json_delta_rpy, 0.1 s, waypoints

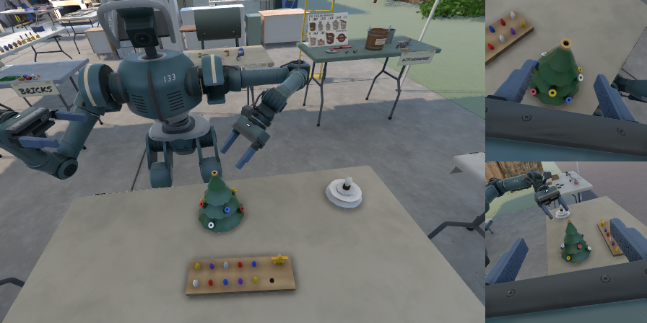R 400 -155 370, 12 98 -14, 99 -12 3, 110. L 397 245 223, 36 -68 -65, -88 -47 0, 79. Base. Camera 922 237 659, -75 6 -66, 11 99 -4

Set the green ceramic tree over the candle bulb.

{"right": {"position": {"x": -0.5, "y": -0.1, "z": -0.2}}, "left": {"position": {"x": 4.4, "y": -6.7, "z": -10.5}, "rotation": {"roll": 0.1, "pitch": -0.2, "yaw": -0.1}}, "base": {"forward": 0.0, "left": 0.1, "turn_left": 0.0}}
